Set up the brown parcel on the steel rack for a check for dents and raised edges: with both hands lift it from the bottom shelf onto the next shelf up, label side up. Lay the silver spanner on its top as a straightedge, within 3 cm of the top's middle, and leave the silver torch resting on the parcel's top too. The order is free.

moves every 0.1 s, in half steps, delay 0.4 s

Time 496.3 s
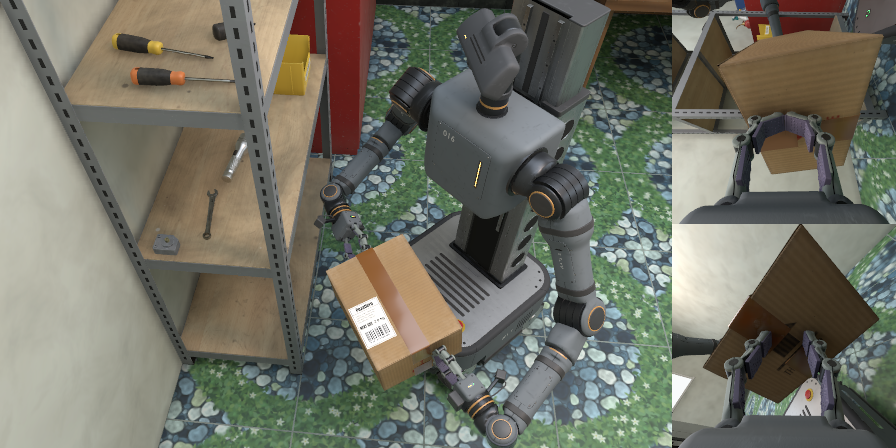C551 R509826478534505406453587488052e543796587 L550823410448501585503600501030e630799420

hold
hold
R501494496497500500500
hold
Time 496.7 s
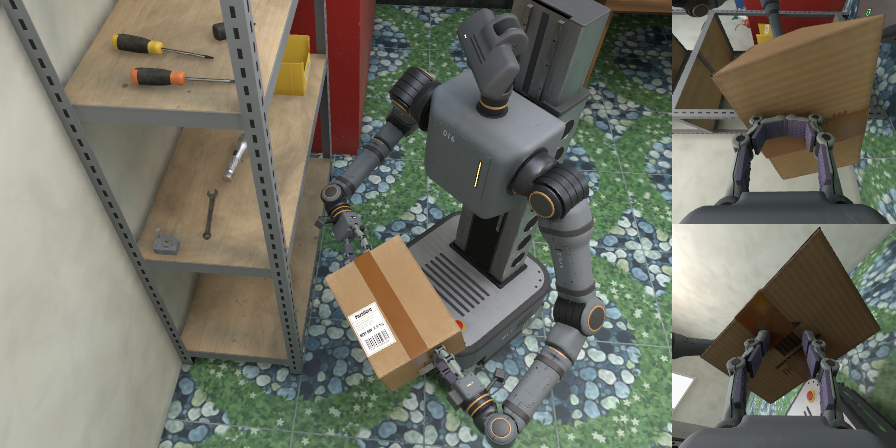C551 R509825477534503406454588486050e544797586 L550823410447501585503600501028e630799421

hold
hold
hold
R504496498 L499496504502500501504
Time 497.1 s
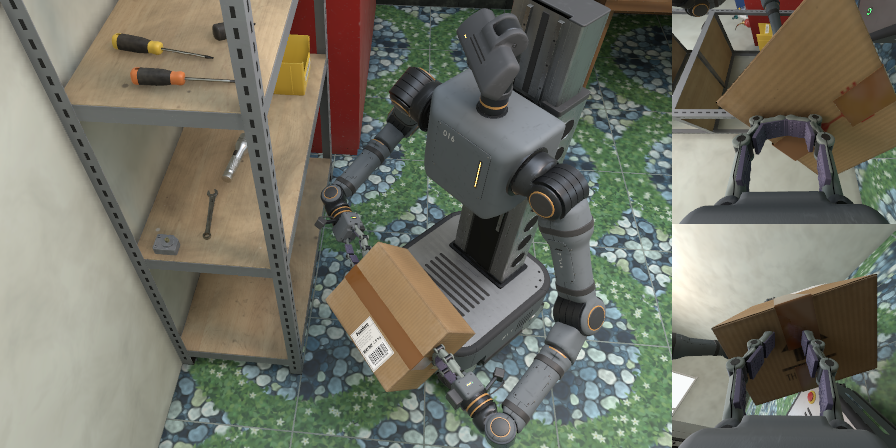C551 R509825477534503406454588486048e544797585 L549823411447501585503600501028e630799421

hold
hold
hold
hold
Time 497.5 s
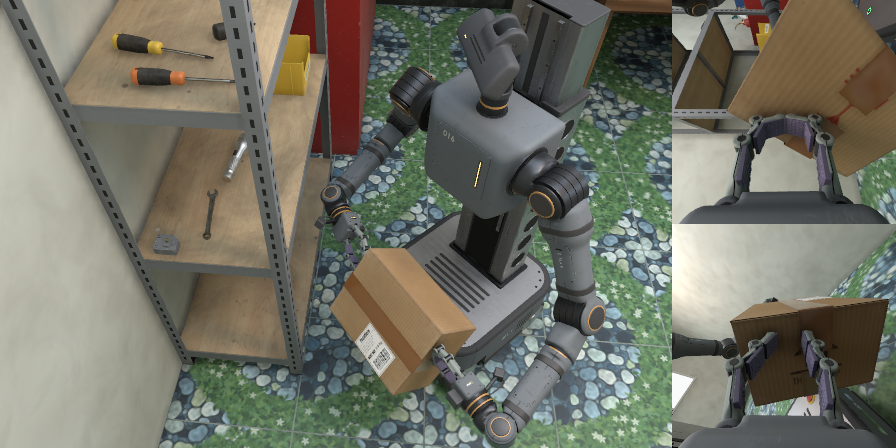C551 R509825477534503406453587486048e544797585 L549823410447501585503600501028e630799421

hold
hold
hold
hold
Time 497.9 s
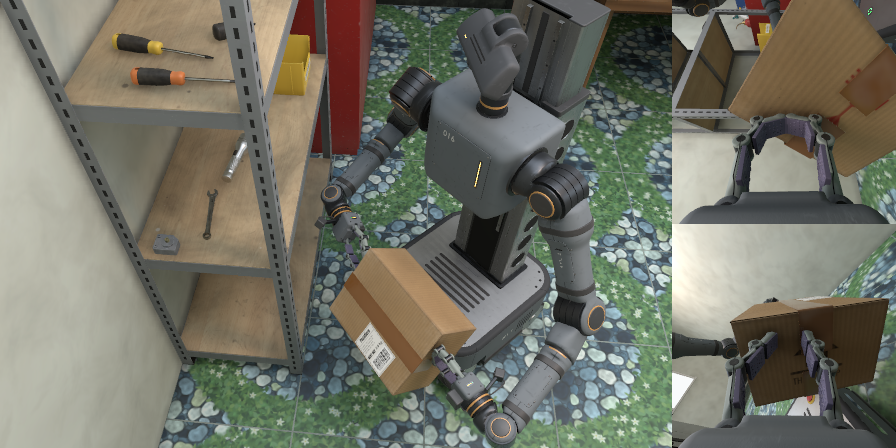C551 R509825477534503406454587486048e544797585 L550824410447500585503600501030e630799421

hold
L496494505500500500490
hold
hold
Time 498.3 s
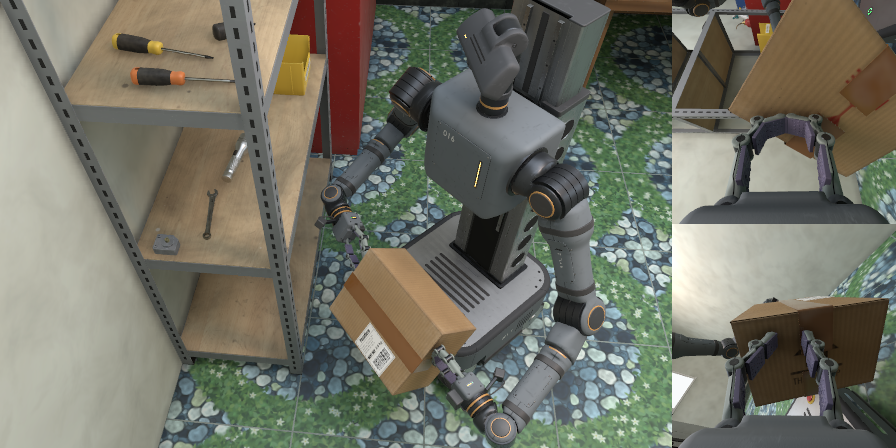C551 R509825477534503406454587486048e544797586 L550824410447500585503600501030e630799421

hold
L498496506500500500504
hold
hold
hold
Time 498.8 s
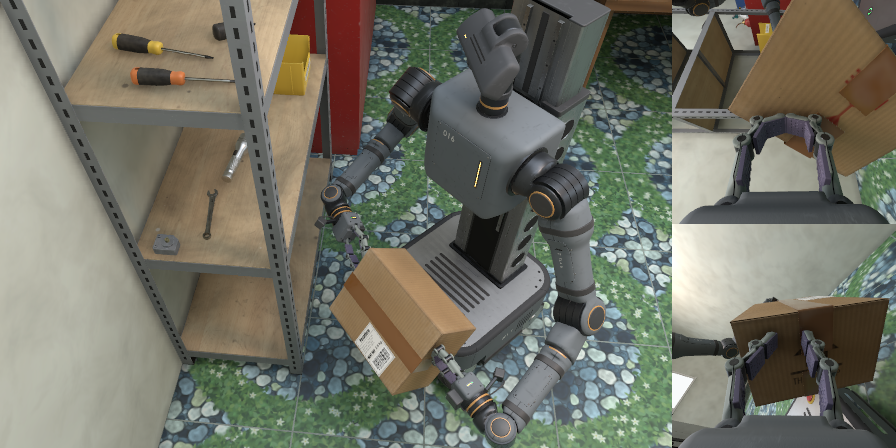C551 R509825477534503406454587486048e544797586 L549823410447501585503600501029e630799421

hold
hold
hold
hold
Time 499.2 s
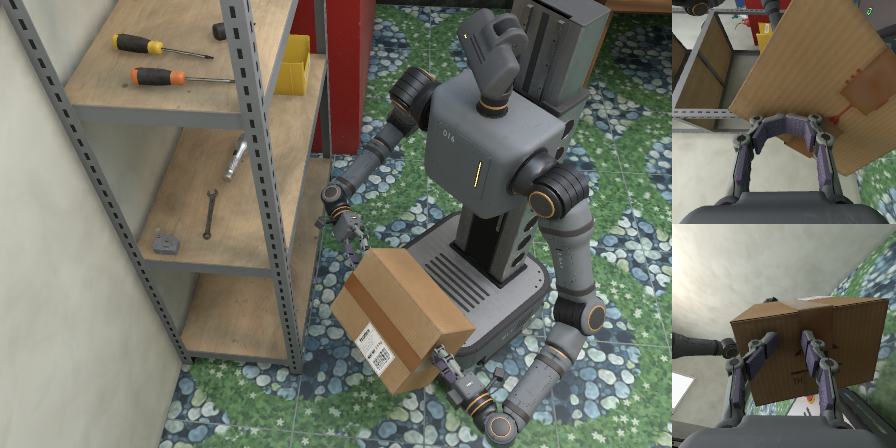C551 R509825477534503406454587486048e544797586 L549823410447501585503600501030e630799421

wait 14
R504494495 L494496511
R506494492 L492496517
R506494489 L488496521
R508494486 L487496523500500503490
L488496521
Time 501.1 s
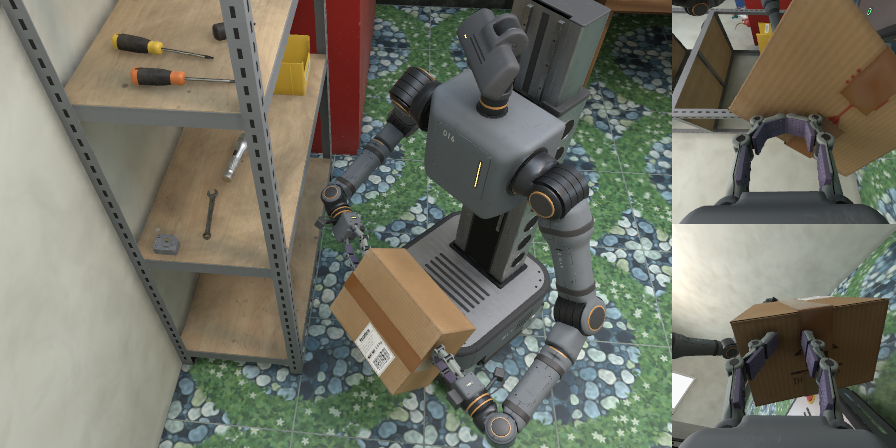C551 R509825477534503406454587486048e544797586 L549823410447501585504600501030e630799421

hold
hold
L492496514502500501500
hold
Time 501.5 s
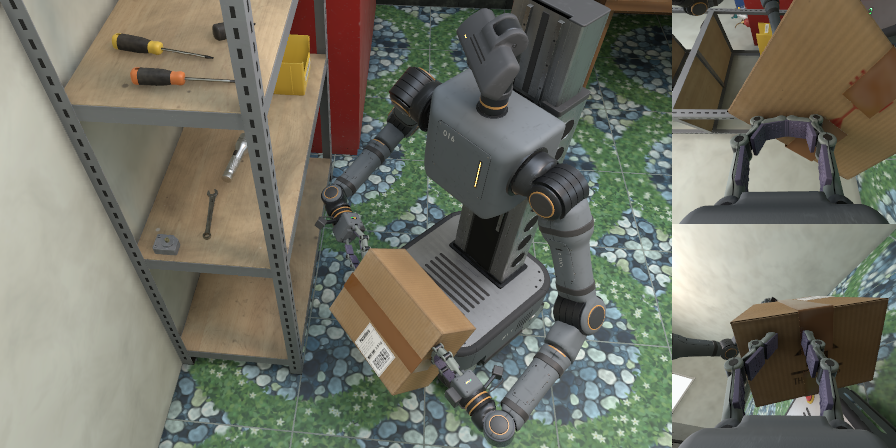C551 R509825477534504406453587487050e544797585 L549823412447501585503600501031e630800422

hold
L492494514
hold
hold
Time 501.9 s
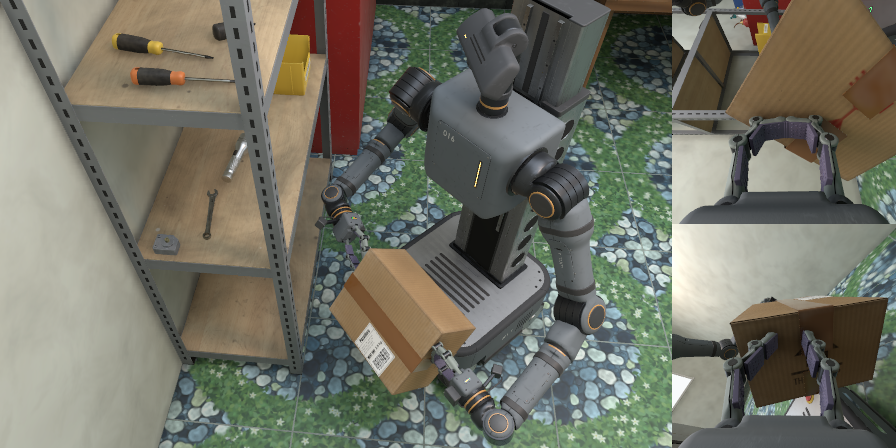C551 R510825477534504406453587487050e544797585 L548823412447502585504600500032e631800422

hold
R509492485 L485496526
R514492478 L476496540
R518492474 L469494552
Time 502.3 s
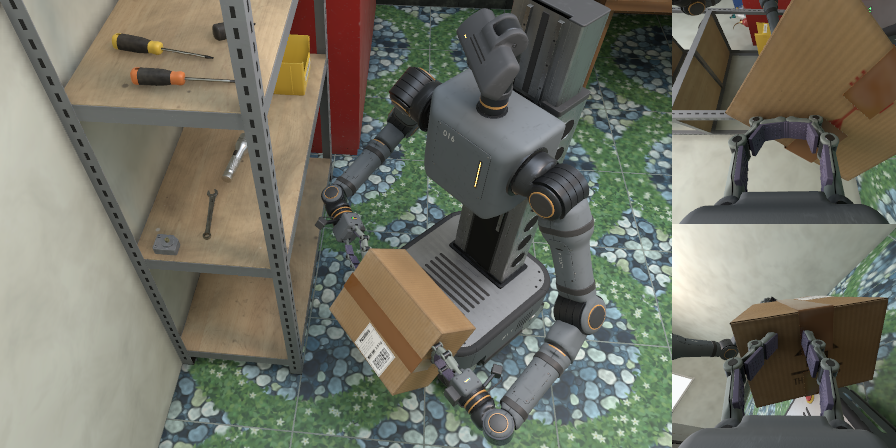C551 R510825477534504406453587487050e544797585 L548823412447502585504600500032e631799422

R520490468 L467494558
R520488468491498498490 L468494554
hold
R512488479
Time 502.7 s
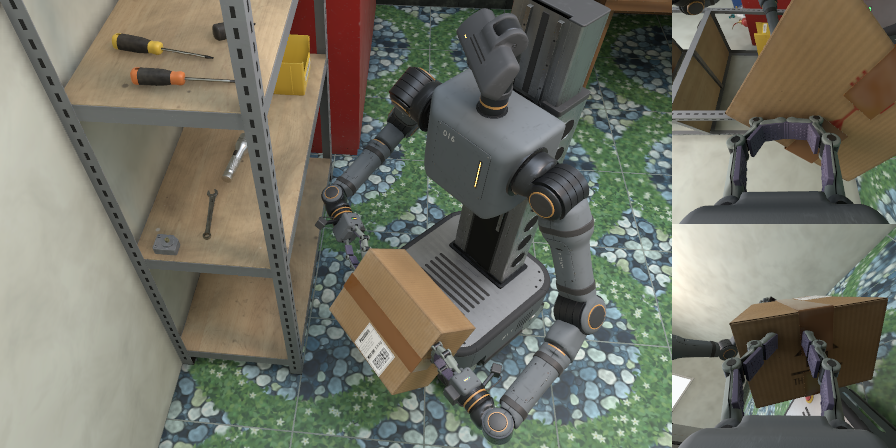C551 R510826477533505406453587488052e544797586 L548824413447503585504600500036e631800422

R505490486492498497500 L492496517
hold
hold
hold
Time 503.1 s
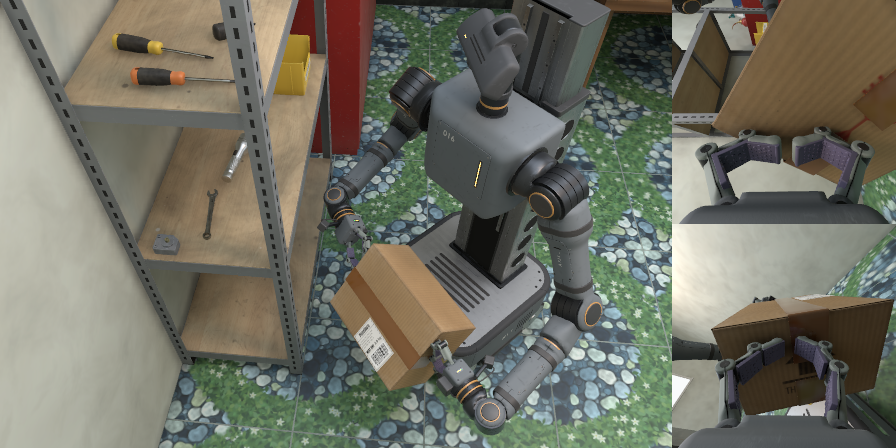C551 R511826474534505406453587488052e547799583 L544823419447502585503600500069e630802426

hold
R502498501500500500500 L502498501
hold
hold
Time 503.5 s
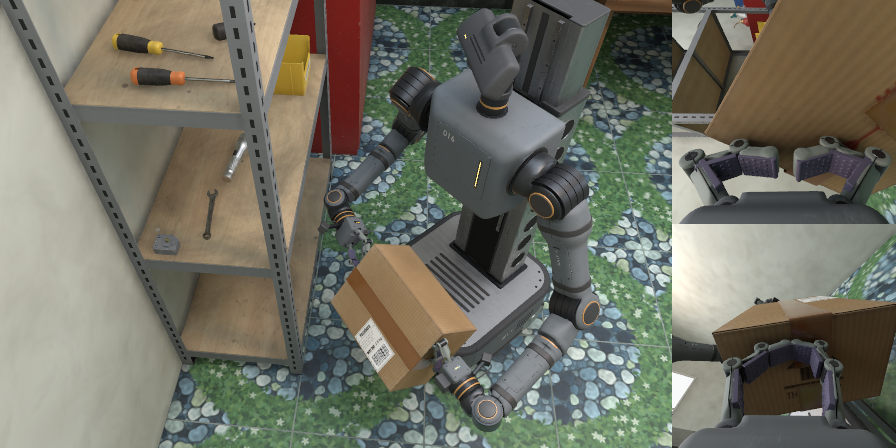C551 R512825473534503406454587486041e548800581 L544823420447501585503600501081e630802427

hold
hold
L496496505500500500460
L496496505500500500490
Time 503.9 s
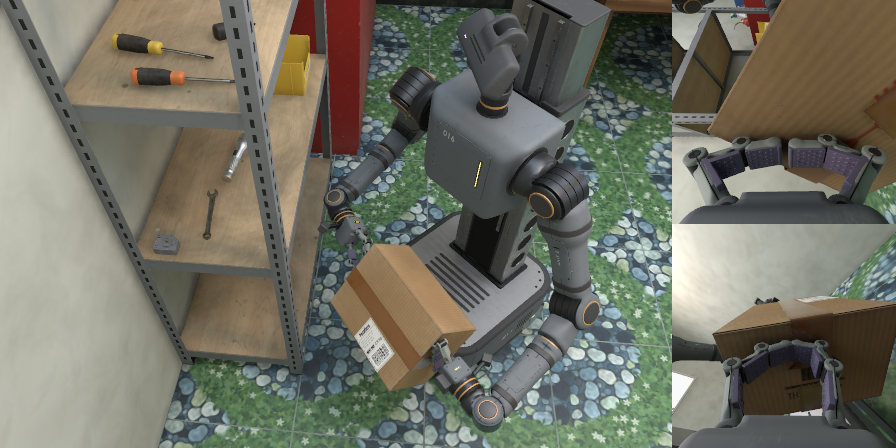C551 R512825473534503406454587486040e547799581 L544824420447501585503600501080e630802427

R505492491 L493490512500500500490
R507486485 L488486521500500500490
R508488483 L487488523
R505496486 L486496517499500502490
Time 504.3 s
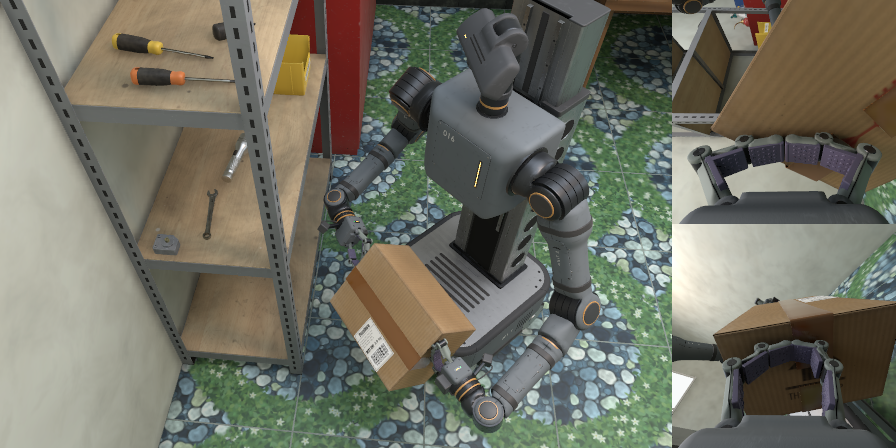C551 R512825473534503406454587486040e547799582 L544824420447501585503600501076e630802427

R500506487 L487506510500500500490
R494514488 L485514503498500499490
R490522487496500499500 L481520498498500499490
R487528485 L478524496497502500490
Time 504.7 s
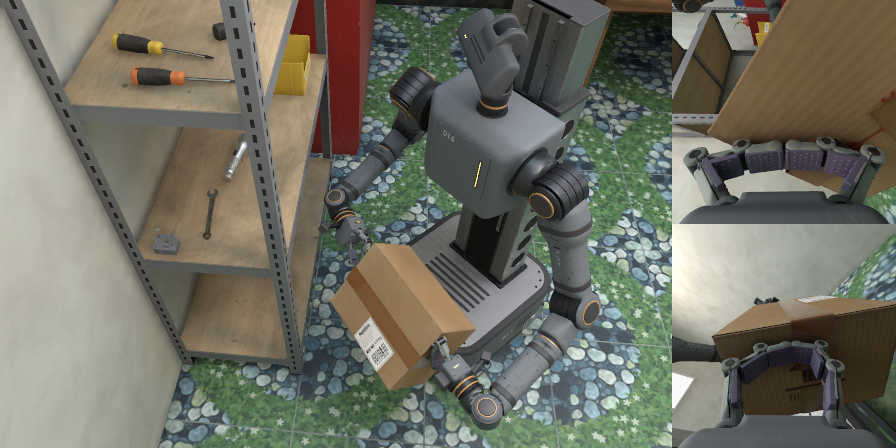C551 R512824472535503406454587486042e548800581 L543823421447501585503600501079e630802427

R482534484497502498500 L475530493
R479538481497502498500 L471532492496502499500
R476540479 L469534491
R474538478 L467532490495500496500
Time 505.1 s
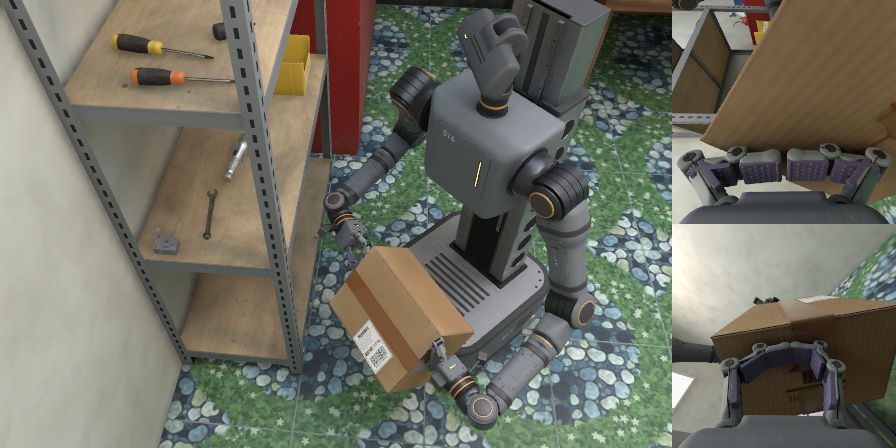C551 R511827471535503406454587486042e548802578 L541825421447501585504600501082e627804428

R473534476498502499500 L464530487
R471528475 L463526486
R468524473 L459522484
R466520469 L459520481
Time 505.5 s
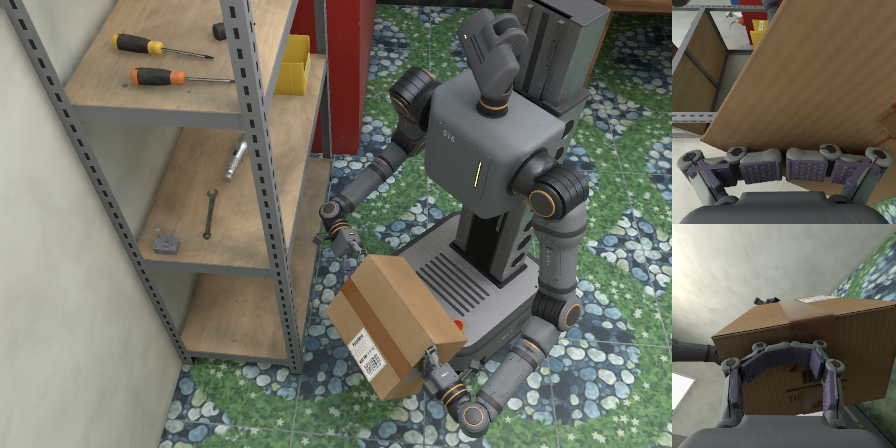C551 R507834469534501406455588484041e546805571 L537831419448502585503600500082e619805427

R463516466 L456516478
R460512466 L454514477
R462510468 L455512480
R465508470 L458512482
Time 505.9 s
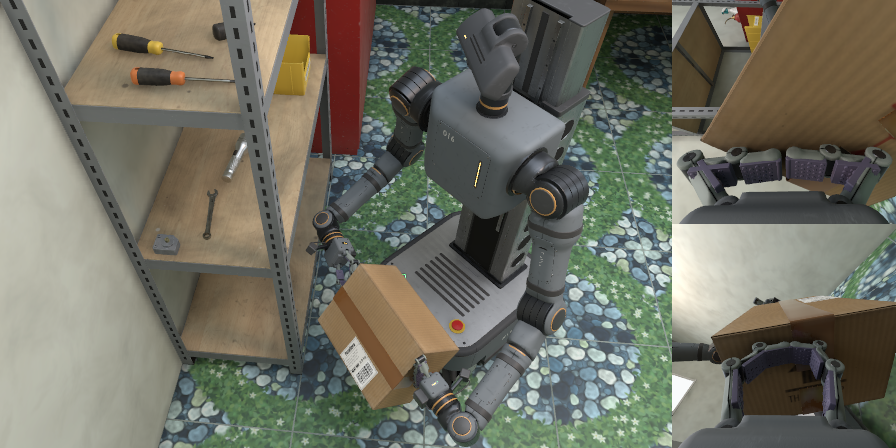C551 R502840466533500406455588484040e543808565 L532836415448503585504600499082e610804425

R471508472 L464510485
R476506476 L470506489
R484502482 L476502494
R491500485497500500500 L484500498
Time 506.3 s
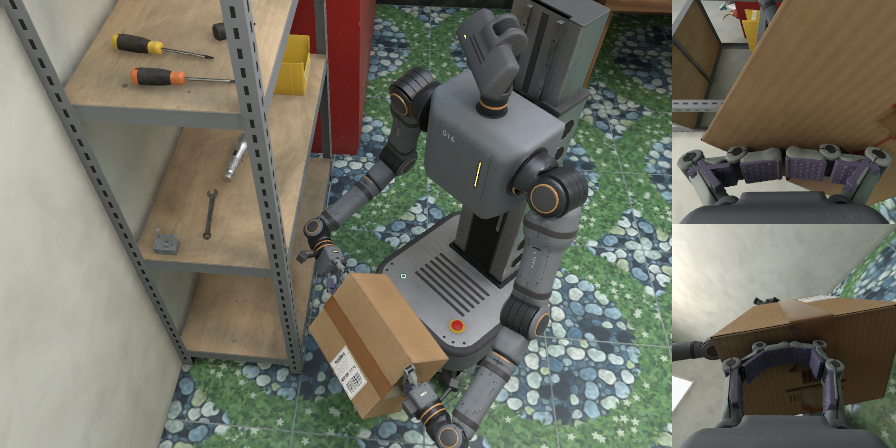C551 R495843461533500406455588484040e537809558 L525839411448503585504600499082e598801420

R496496489 L489498501
hold
hold
hold
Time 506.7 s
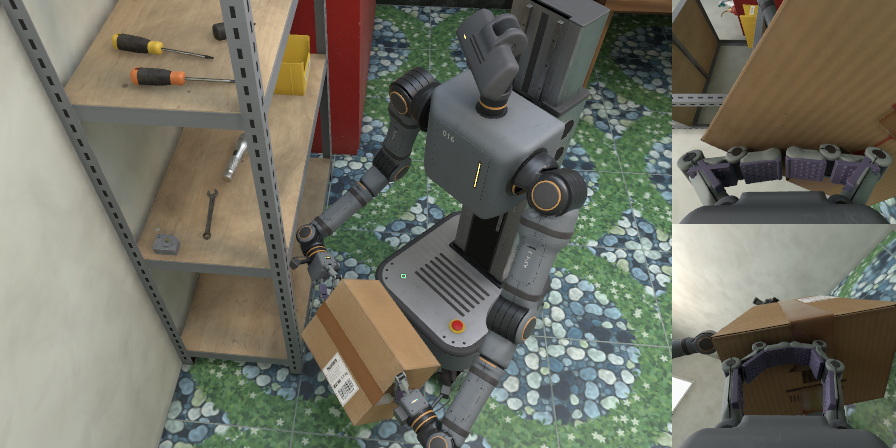C551 R491845458533500406455588484040e532810553 L520841408448503585505600499082e590796415

R502496494 L495498506
R502502494e501508496 L495504506e496506502
R504512495e501518496 L498514506e496516502
R504522495e501530496 L498526506e499530502
R504534495e501542496 L498536506e499542502
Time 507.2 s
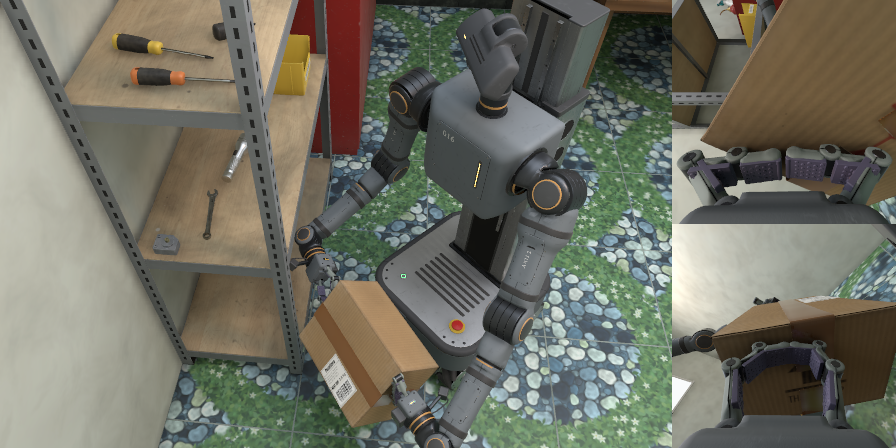C551 R490845457533500406455588484040e531810552 L519841407448504585505600499082e588794414

R502544494e501550493 L495548506e494546501
R502556494e499554492 L495558506e485542496
R502558494e499554489 L495560506e481538492
R502554494e499554492 L496556505e485542493
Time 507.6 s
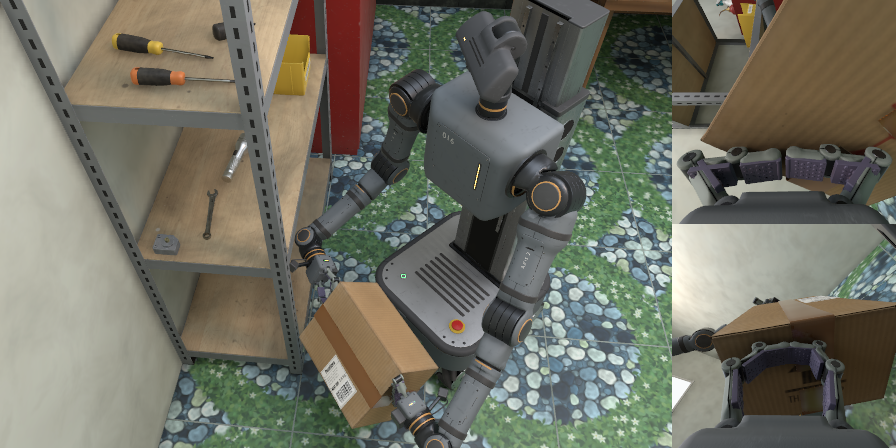C551 R490848457533500406455588484040e531812552 L519844407448504585505600499082e588796414

R502548494e501554493 L496552505e494550501
R503548492e501554496 L496550505e498554503
R502548494e502554494 L495550506e498554503
R502550494e502554494 L495552506e493550499
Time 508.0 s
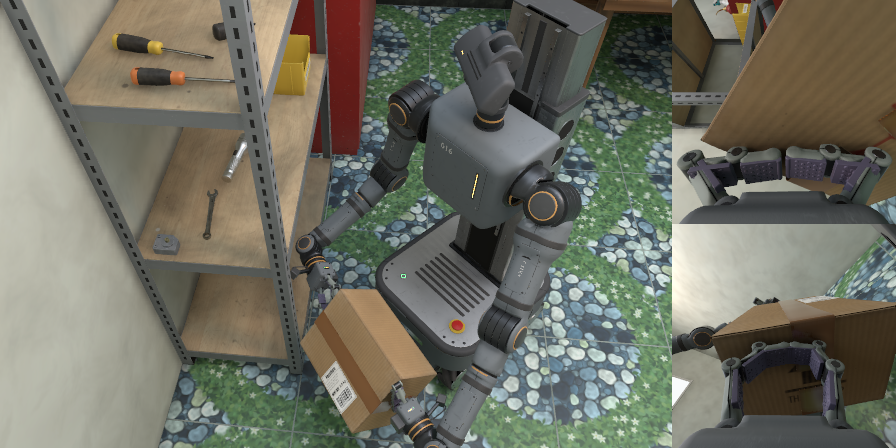C551 R490857458533500406455588484040e531821551 L519853407448503585505600499082e586803413

R502546494e501554496 L495550506e498554503
R502548494e501554496 L496550505e496552502
R502546494e502554497 L496548505e500556503
R502548494e501554496 L496550505e496554502
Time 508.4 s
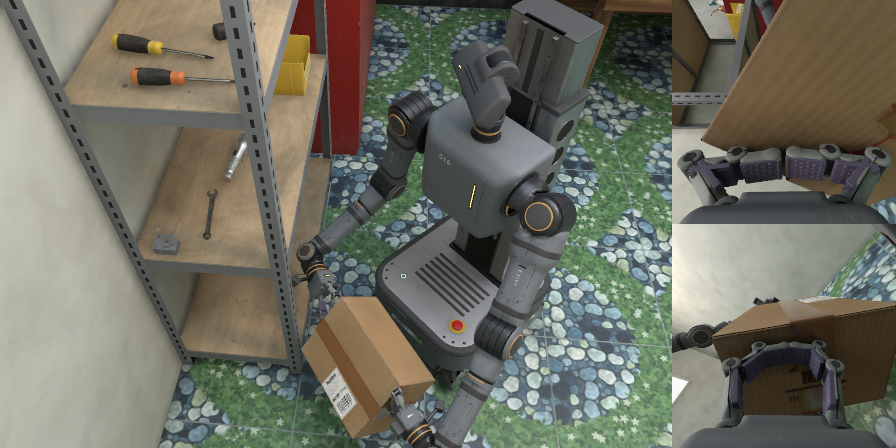C551 R490867457533500406455588484040e531830551 L519863407448504585505600499082e585812413

R502546494e502554497 L495550506e502558504
R502548494e501554496 L495550506e499556504
R502548494e502554494 L495552506e496554502
R502550494e502554494 L496552505e496554502
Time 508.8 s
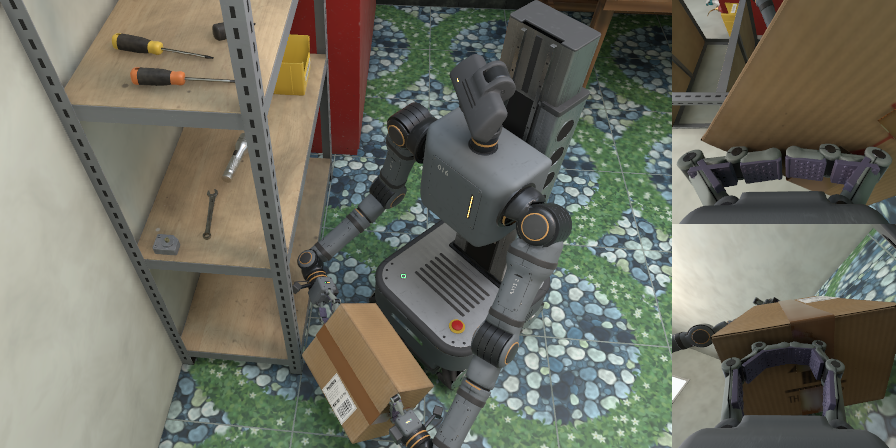C551 R490876457533500406455588484040e531839551 L519872407448503585505600499082e585820412

R503548492e501556496 L496552505e500556503
R503550492e502556494 L498552506e499556504
R502546494e502554497 L498550506e502558504
R502546494e502554497 L495548506e501558506
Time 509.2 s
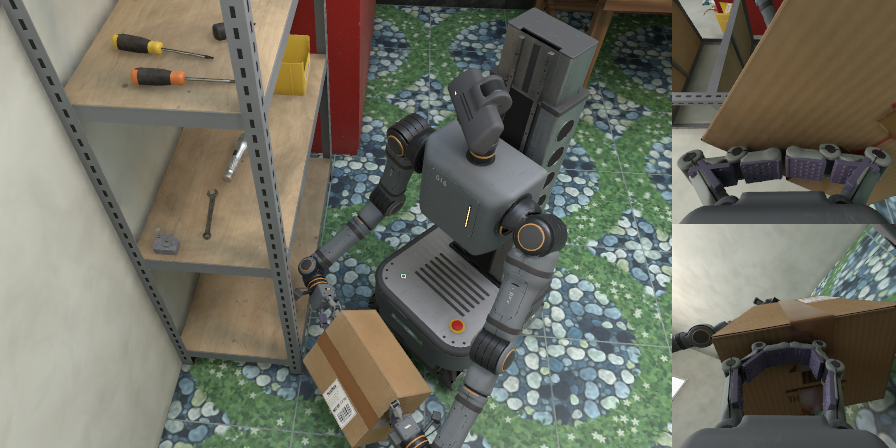C551 R490885457533500406455588484040e531848551 L519881407448504585505600499082e585829413

R502546494e502554497 L495548506e501558506
R502548494e502554497 L495550506e499556504
R502546494e502554497 L495548506e502558504
R502540494e504554498 L496544505e510564510
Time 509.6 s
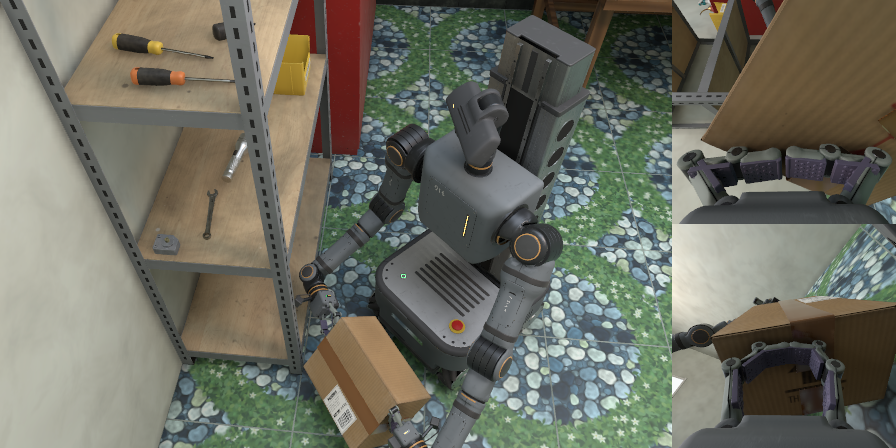C551 R490894457533500406455588484040e531857551 L519890407448504585505600499082e585839412

R502532494e506550502 L496534505e517568514
R502520494e504536501 L496522505e514550511
Le507528508
hold
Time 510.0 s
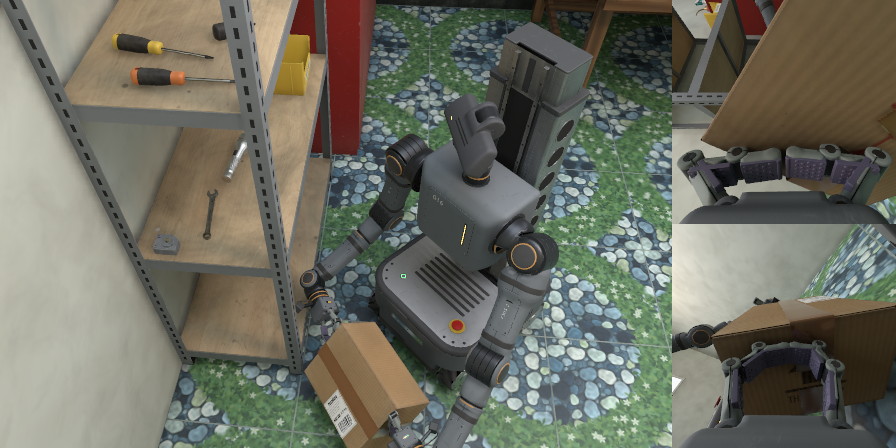C551 R490903457533500406455588484040e531866551 L519899407448504585505600499082e585848413

hold
hold
R502498494500500500500 L496500505
R505498494 L498502506499500502500
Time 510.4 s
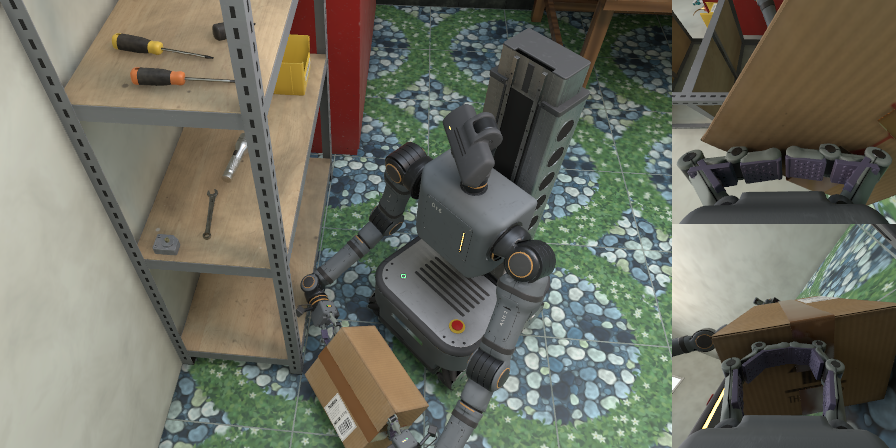C551 R490907457533499406455588483040e531872552 L519904407448504585505600499082e588857414

R508498493500500503500 L501504506499500504500
R514500495502500507500 L508504506498500509500
R520500498503500512500 L518506509496500515500
R526500500504498521500 L527506514492498519500
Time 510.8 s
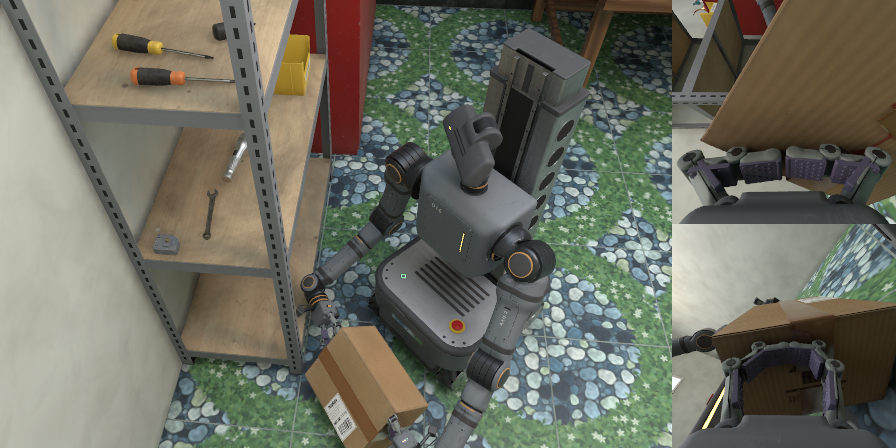C551 R490907457533500406455588484039e531872552 L519904407448504585505600499082e587857414

R529500502503494522500 L534508519490496523500
R527502501502492524500 L534508524489494524500
R525504504502492524500 L533508526488492526500
R522508504502490524500 L531508529488492526500
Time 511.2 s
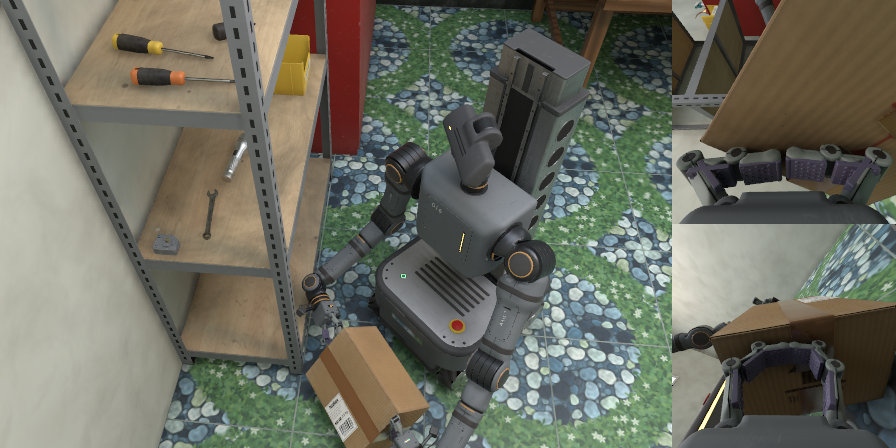C551 R491908457533502406452586485040e533873553 L521905407448502585501600498083e588856414

R521510506500490523500 L529510531488492526500
R519512505500490523500 L529510531486492525500
R519514508500490523500 L528512532485492526500
R518516506500490523500 L528514532485492526500
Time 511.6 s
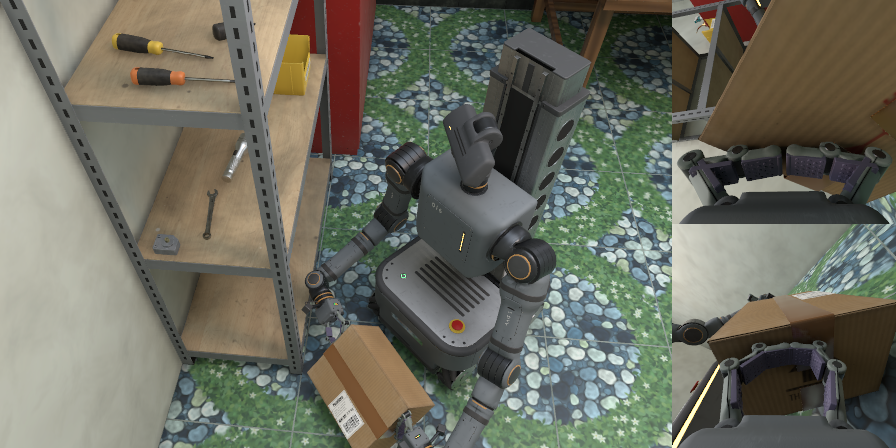C551 R495908459536508407441579483042e535872556 L527906410445501583488599491083e597863419

R517516508498488522500 L525516532485492526500
R515518509498488522500 L524516531484492523500
R515520509498486522500 L522518530484492523500
R515520509498486522500 L521520532484492523500
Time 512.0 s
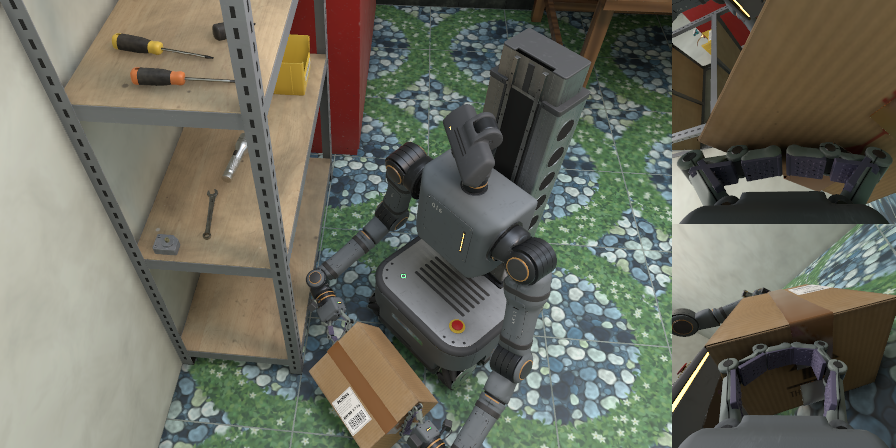C551 R498910461540513409432570479044e536872557 L532908414441500581475595481083e607867424

R513522510500486520500 L521520532484492523500
R513524510500486520500 L520522533483492522500
R510526510498486519500 L517524534483492522500
R510526510498486519500 L515526532482490524500
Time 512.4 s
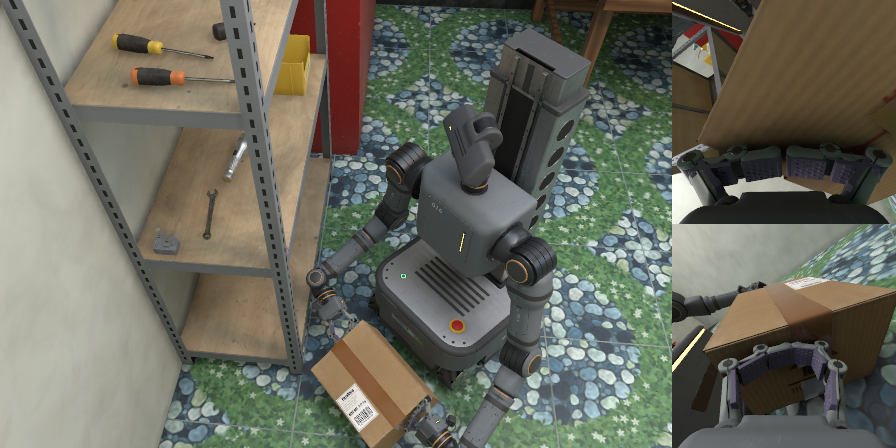C551 R500913464545517412425561474044e536872557 L537911418437499578463588471083e614869429

R507528511496486518500 L513526533482490524500
R507530511496484518500 L511528531481492521500
R505532509496484518500 L508530532481492521500
R505534509498486516500 L507530531482492519500
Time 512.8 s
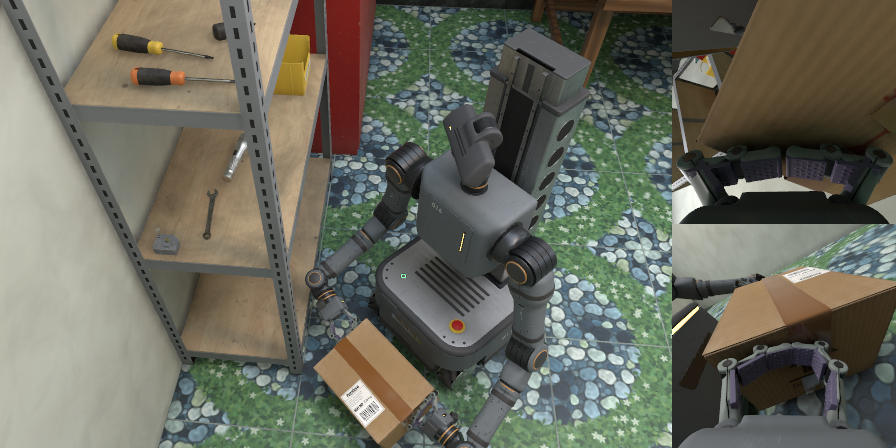C551 R502917466549522416421551467045e535872557 L541915423434498575453579461083e619870433

R507532508498488516500 L508528526484494518500
R508526506497490513500 L506522522486496515500
R508520503498494509500 L503516515490498510500
R509514502499496507500 L501510511492500507500
